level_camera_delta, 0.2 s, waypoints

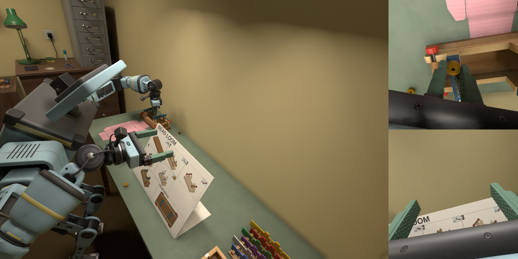R -67 387 493, 83 7 55, 55 3 -84, 110. L -200 652 1132, -1 100 -1, -33 0 94, 21. Base. Camera 770, 6 55 83, 99 -11 0

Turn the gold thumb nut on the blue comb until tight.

R500500500 L500501500499552499515 B500500500
